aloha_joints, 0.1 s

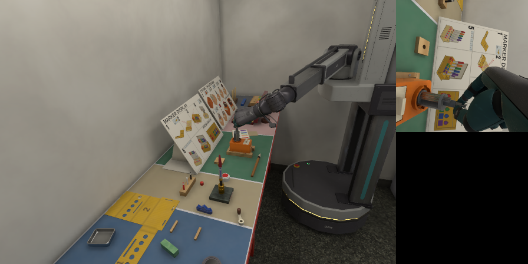R joints -60 82 240 -59 -69 27, 577 569 952, 42 -60 -68, 84 54 3, 0, tips 17 45 120, 16 63 122, 7 33 70, -8 28 64, -17 31 56. Torso joints 691. Base. Camera 412 1566 1413, 33 -84 -43, -94 -32 -9
[-1.048, 1.439, 0.240, -1.032, -1.211, 0.471, 0.00, 0.017, 0.045, 0.120, 0.016, 0.063, 0.122, 0.007, 0.033, 0.070, -0.008, 0.028, 0.064, -0.017, 0.031, 0.056, 0.691, 0.000, 0.000, 0.000]

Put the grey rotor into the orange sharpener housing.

[-1.049, 1.436, 0.241, -1.034, -1.210, 0.474, 0.01, 0.017, 0.058, 0.114, 0.018, 0.049, 0.118, 0.007, 0.033, 0.070, -0.008, 0.029, 0.064, -0.016, 0.031, 0.057, 0.691, 0.000, 0.000, 0.000]
